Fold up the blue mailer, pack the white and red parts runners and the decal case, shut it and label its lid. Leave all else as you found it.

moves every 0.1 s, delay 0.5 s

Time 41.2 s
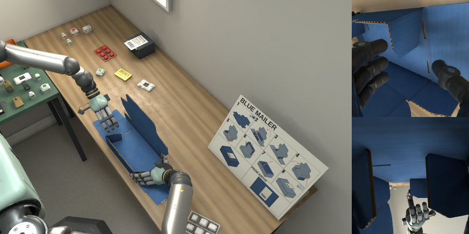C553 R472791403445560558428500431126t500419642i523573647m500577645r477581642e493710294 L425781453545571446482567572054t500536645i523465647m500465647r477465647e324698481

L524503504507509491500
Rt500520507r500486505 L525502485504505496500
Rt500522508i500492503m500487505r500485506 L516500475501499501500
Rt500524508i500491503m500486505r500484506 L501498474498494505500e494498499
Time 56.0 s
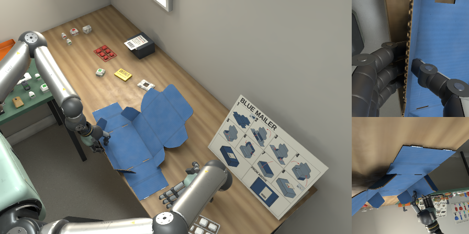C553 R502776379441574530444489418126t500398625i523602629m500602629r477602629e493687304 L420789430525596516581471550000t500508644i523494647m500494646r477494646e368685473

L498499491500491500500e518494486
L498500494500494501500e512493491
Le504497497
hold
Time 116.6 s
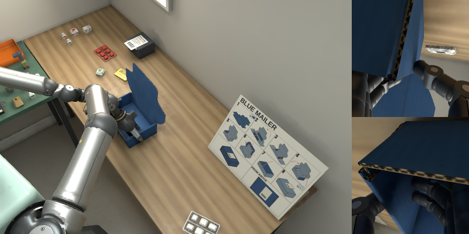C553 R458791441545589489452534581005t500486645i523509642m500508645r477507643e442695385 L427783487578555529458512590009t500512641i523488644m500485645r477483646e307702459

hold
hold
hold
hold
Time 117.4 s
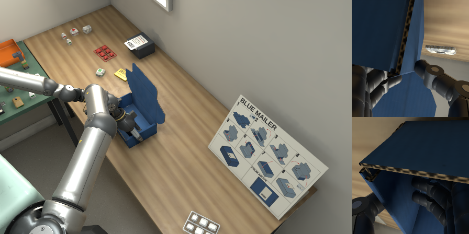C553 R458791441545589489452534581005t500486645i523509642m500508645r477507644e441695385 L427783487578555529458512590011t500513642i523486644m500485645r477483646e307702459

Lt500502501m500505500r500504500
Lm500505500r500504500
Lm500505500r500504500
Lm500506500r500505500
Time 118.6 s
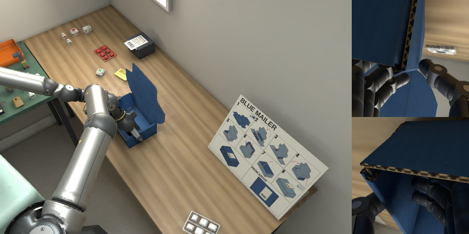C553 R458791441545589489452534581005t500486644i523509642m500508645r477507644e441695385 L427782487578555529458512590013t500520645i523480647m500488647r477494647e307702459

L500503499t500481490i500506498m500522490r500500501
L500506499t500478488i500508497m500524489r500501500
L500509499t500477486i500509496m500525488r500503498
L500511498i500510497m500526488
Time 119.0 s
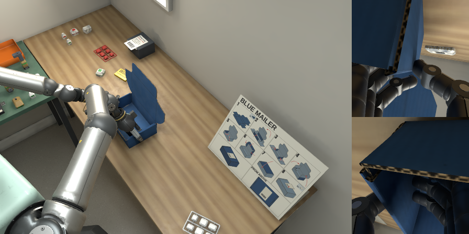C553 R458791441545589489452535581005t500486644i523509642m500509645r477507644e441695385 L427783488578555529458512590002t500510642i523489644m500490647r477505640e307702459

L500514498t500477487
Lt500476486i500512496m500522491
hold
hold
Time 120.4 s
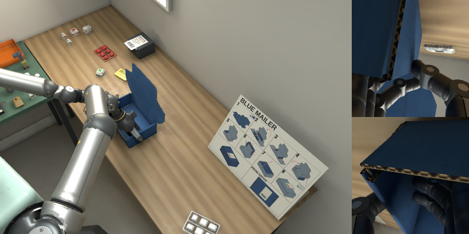C553 R458791441545589489452534581005t500486644i523509643m500509646r477508644e441696385 L427783488578554531458509590001t500508641i523487645m500489648r477509639e307703459

L500520496501501504500
hold
hold
L500513497500501502500
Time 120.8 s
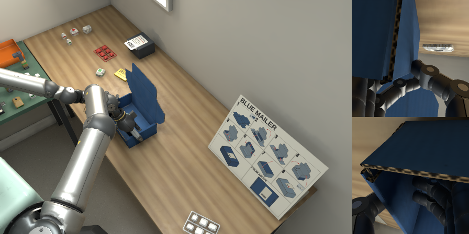C553 R458791441545589489452534581005t500486644i523509643m500509645r477508644e441696385 L427784488577555534458503591001t500508641i523486645m500489648r477509639e308704459

L500507497
L500503498500500501500t500479488i500515494r500500501
L501501498t500484492i500511496m500518493
L501500498t500494498i500504499m500506498r500500501
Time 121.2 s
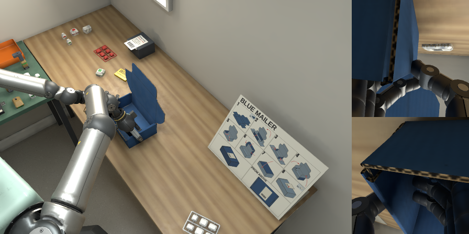C553 R458791441545589489452534581005t500487644i523509643m500509645r477508644e441696385 L427784488576555535458501591001t500508641i523486646m500488648r477509639e308704459

L501500498t500500499i500501500m500501500r500500499
L501500498t500500499i500499500m500499500r500499499
Lt500500499
L501499498t500500499i500499499m500499499r500498500
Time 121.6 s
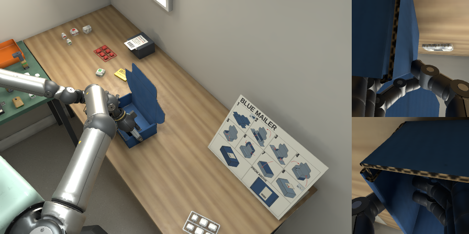C553 R458791441545589489452534581005t500486644i523509643m500509645r477508644e441696385 L427783488576555534458502591001t500508641i523486646m500488648r477509639e307704459

hold
Lt500502499i500498499m500497499r500496500
Lm500496499
Lm500498500
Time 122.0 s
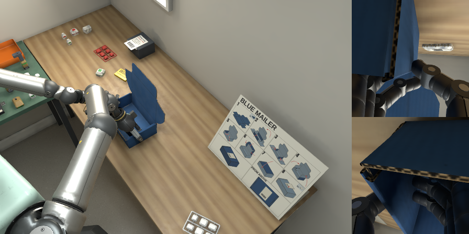C553 R458791441545589489452534581005t500486644i523509643m500509645r477508644e441695385 L427783488576556534458501591005t500510641i523485646m500487649r477509639e307704459

Lt500501500i500500499m500498501r500498501
L500499499t500507502i500497500m500496500r500487505
R501504495500500499500 L501499499499500501500t500511503i500497500m500496499r500480506
R502504495503499502500 L501503498495498508500t500512504i500497500m500497499r500480506
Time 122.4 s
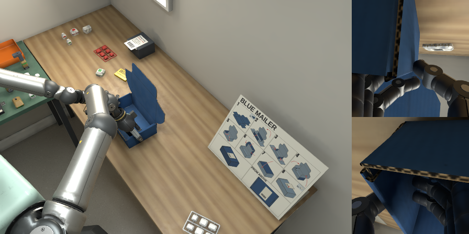C553 R458791441545589489452534581005t500486644i523509643m500509645r477508644e442695385 L427783488576556535458501591008t500512641i523481646m500486648r477507639e307704459

R502503494506497505500t500532478r500491497 L500507497491496516500t500506502m500499499r500486504
R502503494508496507500 L501508497490495520500t500501501
R502503495508497507500 L501509497489494521500t500498500i500501500r500496501
R502502495509497507500 L499509497489494521500e548482506
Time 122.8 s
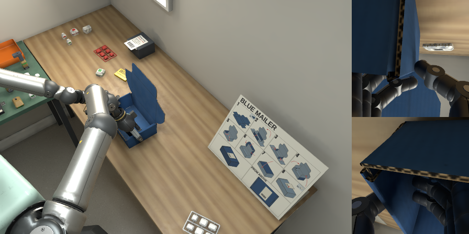C553 R458791441545589489452534581005t500486644i523509643m500509645r477508644e441695385 L427783488576556535458501591014t500515641i523478646m500482648r477502640e307704459

R502502495509496507500t500529480m500492497r500489496 L499509498489495521500i500503500e550485503
R502502495508496507500 L499509498489495520500t500499501e550490500
R502502496507497506500 L499508497490495518500i500499501r500501501e549492497
R501502496505498504500t500528482i500485494m500490497r500488495 L500504498494496511500i500499500r500499500e533496497
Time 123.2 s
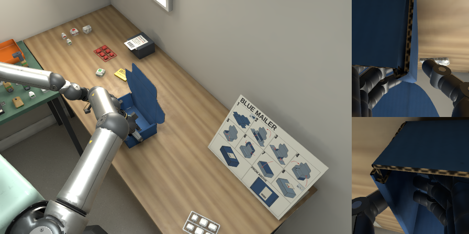C553 R458791440539592499447523581004t500488643i523510643m500510646r477508644e454690381 L427786487562572531453502588026t500524644i523474646m500480647r477482646e314699461

L500501499498499504500t500493498i500503499m500505499r500503499e513502499
L498500500500500501500t500482492i500510497m500511497r500509497
Lt500472485i500516495m500516494r500515494
Lt500476487m500515494r500514495
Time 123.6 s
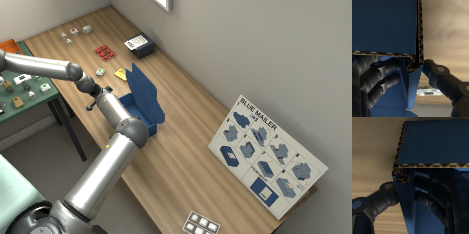C553 R458790440528595514440506580004t500489642i523511644m500511646r477509645e468687373 L426791486535591521446501584025t500522644i523475646m500479647r477481646e334693462

Rt500526483i500484493m500489496r500487495 Lt500483493i500510498m500511497r500511497
Lt500483491i500507498m500511496r500512496
Lt500481490i500508498m500512496r500513496
Lt500480489i500508497m500512495r500513495
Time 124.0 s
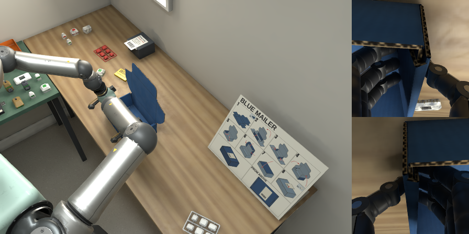C553 R458790440524595520439499579003t500490642i523511644m500511646r477510645e473686370 L426792486525595517443500582018t500517643i523478646m500481646r477482646e341692461

Lt500478488i500510497m500514495r500515495
Lr500515494
Li500510496
L502498498t500477487
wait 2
Rt500514493i500491497m500494498r500493497 L502499498
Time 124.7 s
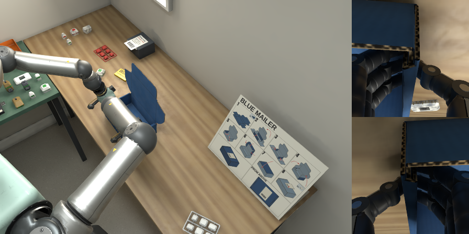C553 R458790440524595520439499579003t500490642i523511644m500511646r477510645e473686369 L425792486525595517443500582003t500509641i523488644m500488645r477489645e341692461

R500500498499501500500t500501500i500499500m500499500r500499500 L502501498
R501492497500501503500t500499500i500501500m500501500r500501500 L502501498i500511495
R502482497502501505500t500501499i500500499r500500501 L502501498
R503476497503501506500t500501499i500500499r500500499e514486485 L501501498
R502476497503500507500t500502499i500499500r500499500
R502472498503500507500t500498500i500503500m500502500r500501499
R503468499502501508500t500498500i500501500m500501499
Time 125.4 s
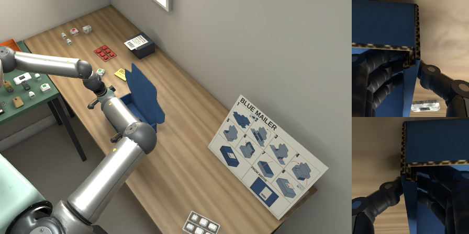C553 R458790440524595520439499579005t500488642i523511644m500511647r477510645e473686369 L425793486525595517443500582003t500509641i523488644m500489645r477489645e341692461

R503464500500500508500t500495500i500505500m500505499r500502498
R504461502500500509500t500490501i500510500m500510498r500506498
R503467506502500509500t500485502i500514500m500513498r500509498 Li500514494m500513495r500511495
R502477512505500510500t500493502i500506500m500504498r500500498e508498490
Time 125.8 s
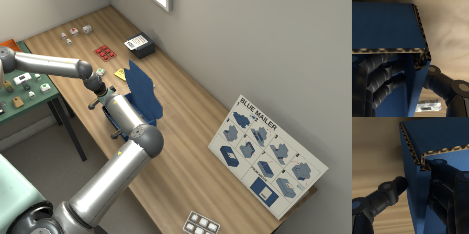C553 R459782439515596523440490579007t500488642i523513644m500513647r477513646e479681363 L426792486525595517443501582003t500510642i523488644m500489645r477490645e341693461

R498488525511501514500t500493502i500506501m500503499r500499499e512510490
R494498536516501518500t500493501m500502500r500502500
R492504543518501520500t500493501r500504501 Lt500478487i500514494m500514494r500514494
R492507544518500520500t500496500i500499500m500500501r500502501
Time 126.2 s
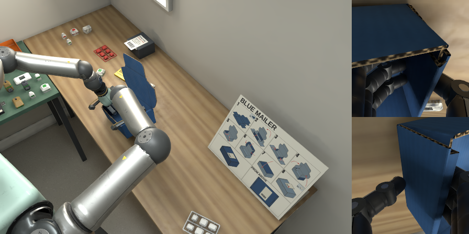C553 R458768440503597525441481579020t500484642i523521646m500522647r477523647e484676357 L427792485526595516443502582005t500511643i523486644m500488645r477491644e341693461

R489511542518500518500i500497500
R486516541517501515500
R481521537515501511500i500498500
R477526534513500509500
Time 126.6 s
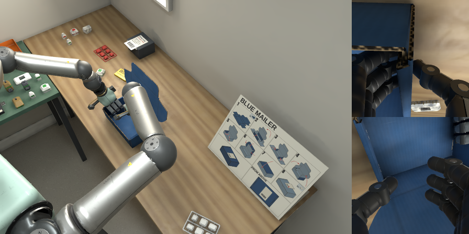C553 R457762451484591539447459574037t500474645i523530647m500528646r477526646e488680352 L426793486525595517443500582003t500509642i523487644m500488645r477489645e341693461

R475528532512500508500e478538519
R478527528510501506500
R485523517506501503500
R492517507503500502500
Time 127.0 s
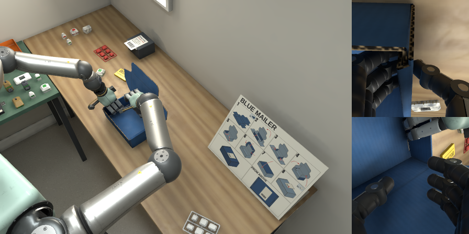C553 R452766471463571560462430560041t500470645i523529647m500529647r477528646e490698354 L426793486525595517443500582003t500509642i523487644m500488645r477489645e341693461

R497509502 Lt500479488i500515493
R499504499
hold
hold
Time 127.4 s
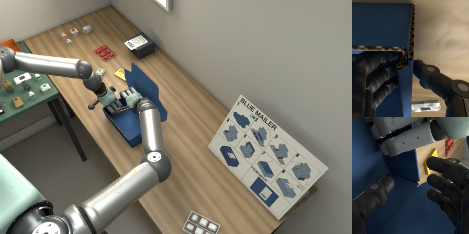C553 R443776486456556570471417547041t500470645i523528647m500528647r477528646e482713361 L426793486525595517443500582003t500509642i523487644m500488645r477489645e341693461

hold
hold
hold
R500500498
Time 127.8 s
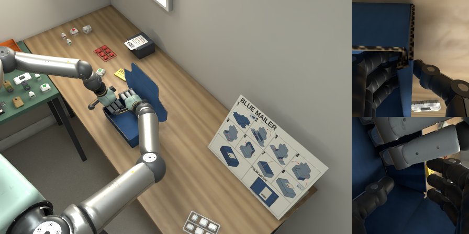C553 R441781488455553572472415545041t500470645i523528647m500528647r477528646e479718363 L426793486525595517443500582003t500509642i523487644m500488645r477489645e341693461

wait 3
L500501499501500501500t500484492i500513494m500511496r500511496
Lt500490496i500510496m500508498r500508498
L500501499501500501500t500495499i500508497m500505499r500505499
Lt500498500i500506498m500503499r500503499
Lt500499500i500504499m500502499r500502499
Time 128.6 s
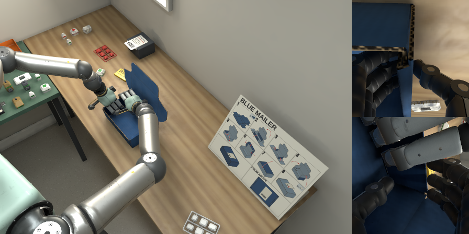C553 R441782488455553572472415545041t500470645i523528647m500528647r477528646e479718362 L426793486525595517443500582003t500509642i523487644m500488645r477489645e341693461

R500499499 Lt500499500i500502499m500501499r500501499
R500500499 Lt500501500i500501500m500501500
R500503498 Li500500501m500500501r500500501
R500508498 Lt500499500i500501500m500501500r500501500
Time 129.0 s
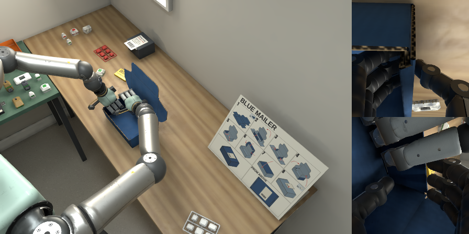C553 R441782488455553572472415545041t500470645i523528647m500528647r477528646e479718362 L426792486524595519443499582004t500510643i523487644m500488646r477489646e342692461

R500509498 Li500501500m500501500
R500510498
R500512498m500497500 Lr500501500
R500512498i500494499
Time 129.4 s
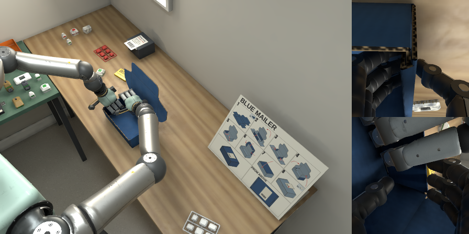C553 R441782488455553572472415545041t500470645i523528647m500528647r477528646e479718362 L426793486524595519443498582006t500512643i523486644m500487646r477489645e342692461

R501511498i500492499m500492499 Lm500503499r500502500
Ri500489499m500489498 Li500501500
R501508498498501498500i500487499m500486497
Ri500485499m500484497 Lm500501500
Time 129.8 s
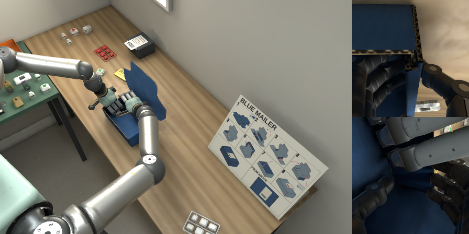C553 R441784487454552572473414544046t500470645i523534647m500533647r477528647e479720362 L426793486524595519443498582007t500513644i523486645m500487646r477489646e342693461

Ri500484498m500483496 Li500500501
Ri500483498m500482496 Lt500497499m500502500
Ri500482498m500481496
Ri500482498m500481496
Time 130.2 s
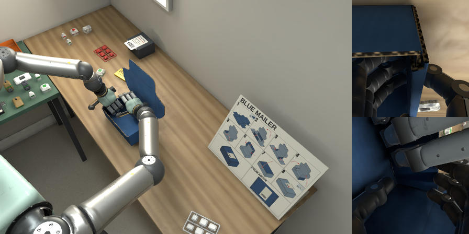C553 R441785488454551573473414543049t500470645i523536647m500537648r477528647e478722362 L426793486524595519443498582007t500513644i523486645m500488646r477490646e342693461

Ri500482498m500480496 Lt500496499m500502499
Ri500482497m500480495
Ri500482497m500480495
Ri500482497 Lr500502499
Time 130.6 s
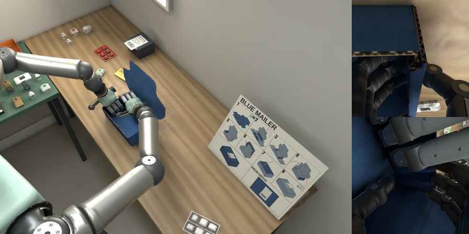C553 R441785488454551573473414543047t500470645i523534647m500534647r477528647e478722362 L426793486524595519443498582007t500513644i523486646m500488647r477490646e342693461

Ri500482497m500480494 Lt500491496i500504498m500505498r500505498
R500513497i500485498m500483495 Lt500485493i500507497m500508497r500508497
Rt500502500i500495500m500493499r500499500 Lt500493497i500503499m500504499r500504499
Rt500507498i500495499m500494498r500496499 Lt500501500i500499500m500499500r500499500
